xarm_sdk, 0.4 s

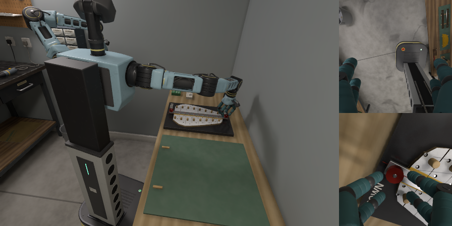R 454 -605 61, 6 6 -100, -67 74 0, 35, tips 18 -26 131, 19 25 131, -19 25 131, -19 -25 131. L 342 227 293, 0 0 -100, 0 -100 0, 112, tips 19 66 131, 19 -66 131, -19 -66 131, -19 66 131. Base. Camera -622 -590 678, 80 27 -54, 35 -93 5
right.set_servo_cartesian([454.3, -604.5, 60.6, 179.7, 4.7, -137.7])
right.set_gripper_position(267)
right.move_thumb(18.3, -26.0, 130.7)
right.move_index(18.6, 25.4, 130.9)
right.move_middle(-18.6, 25.4, 130.9)
right.move_ring(-18.6, -24.7, 130.5)
left.set_servo_cartesian([342.3, 227.3, 292.9, -180.0, 0.1, 0.1])
left.set_gripper_position(850)
left.move_thumb(18.6, 66.1, 131.0)
left.move_index(18.6, -66.1, 131.0)
left.move_middle(-18.6, -66.1, 131.0)
left.move_ring(-18.6, 66.2, 131.0)
base.move(0.0, 0.0, 0.0)

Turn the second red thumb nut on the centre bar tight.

right.set_servo_cartesian([437.9, -600.0, 60.5, 179.6, 4.8, -78.6])
right.set_gripper_position(264)
right.move_thumb(18.3, -25.8, 130.7)
right.move_index(18.6, 25.0, 130.8)
right.move_middle(-18.6, 25.3, 130.4)
right.move_ring(-18.6, -25.0, 130.6)
left.set_servo_cartesian([342.2, 227.3, 293.0, -180.0, 0.0, 0.1])
